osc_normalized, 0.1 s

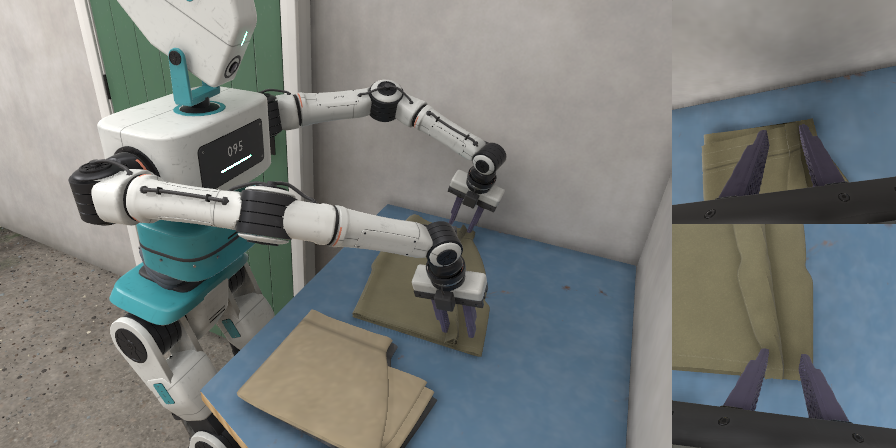R 626 67 839, 15 34 -93, 99 0 16, 43. L 519 491 842, -23 34 -91, 97 0 -24, 43. Base. Camera 758 -747 1533, -39 77 -50, 89 46 1

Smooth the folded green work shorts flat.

[0.012, -0.001, -0.001, -0.001, -0.015, 0.001, 0.26, 0.013, 0.001, 0.003, 0.003, -0.026, 0.000, 0.26, 0.000, 0.000, 0.000]
